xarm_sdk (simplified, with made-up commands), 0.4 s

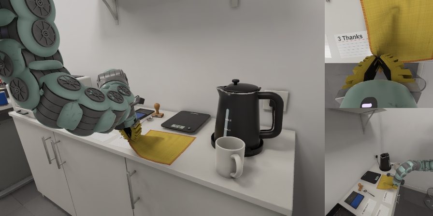R 527 54 61, 23 3 -97, 13 -99 0, 0. Camera 69 -407 380, 78 54 -32, 55 -83 -7
arm.set_servo_cartesian([526.7, 54.1, 61.5, -179.9, -13.5, 7.4])
arm.set_gripper_position(4)

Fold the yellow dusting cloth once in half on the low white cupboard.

arm.set_servo_cartesian([536.3, 12.2, 82.8, -173.9, -13.3, 1.0])
arm.set_gripper_position(0)
